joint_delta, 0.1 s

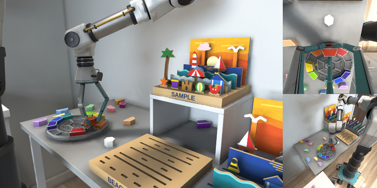R joints 84 34 -124 134 61 -70 -19, 333 -77 68, -3 -5 -100, -60 80 -2, 38, tips 0 -24 199, 21 10 198, -25 14 200. Torso joints 496. Base. Camera -278 -513 346, 91 35 -24, 35 -94 -2

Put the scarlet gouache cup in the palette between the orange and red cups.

R500500500499500500499485t500503499i495500499m509494498 B500500500
